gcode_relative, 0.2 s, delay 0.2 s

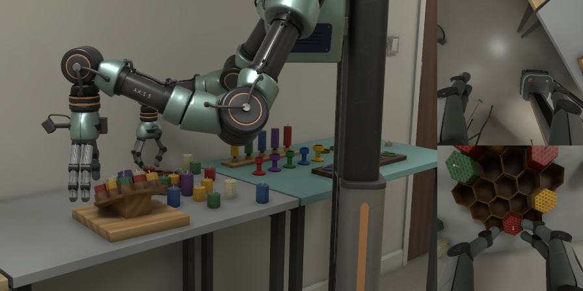R 494 -486 63, 0 0 -100, 81 58 0, 36, tips 0 -27 145, 12 26 147, -12 25 146. L 497 410 248, 0 0 -100, 0 -100 0, 126, tips 0 75 145, 12 -74 147, -12 -74 147. Base. Camera 206 1664 608, 3 -98 -22, -100 -3 1

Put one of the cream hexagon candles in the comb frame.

T1 G91 G1 X-26.9 Y-36.3 Z6.5 A0.1 B0.0 C-3.3 S44.2
T2 G91 G1 X-0.3 Y0.1 Z0.1
